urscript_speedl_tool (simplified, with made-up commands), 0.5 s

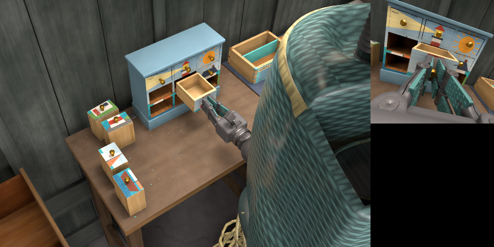R 81 947 906, -57 -1 82, 82 -1 57, 9. Camera 1899, 0 75 66, 100 0 0

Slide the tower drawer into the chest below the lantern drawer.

speedl(in_tool([-0.001, -0.001, 0.050, 0.00, 0.00, 0.00]), a=5)
rq_move(255)
